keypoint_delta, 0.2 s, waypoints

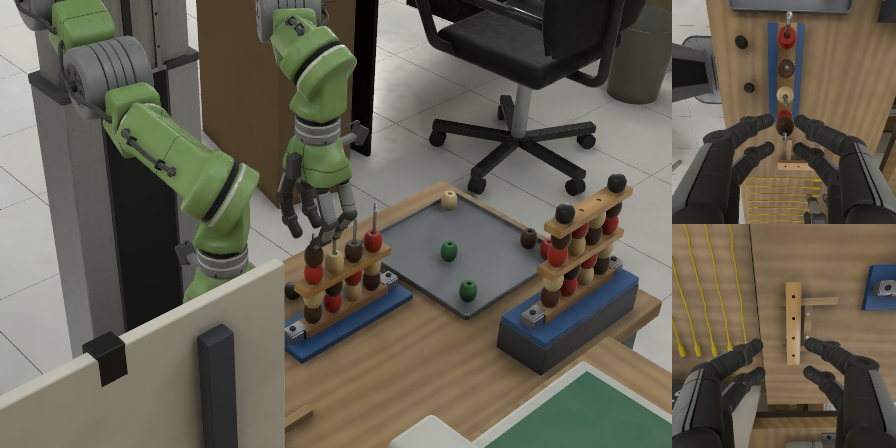R -114 889 989, 0 100 0, 74 0 68, 45, tips 18 -30 147, 18 31 146, -18 31 146, -18 -31 146. L -6 832 1198, 0 100 -1, 68 -1 -73, 22, tips 18 19 147, 18 -19 147, -18 -19 147, -18 19 146. Base. Camera 1019, 1 57 82, 100 -3 0

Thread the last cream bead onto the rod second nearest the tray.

R500500500497500497503500503i500500500m500500500r500500500 L521481531503500497497499504t500501501i500500500m500500500r500499501 B500500500
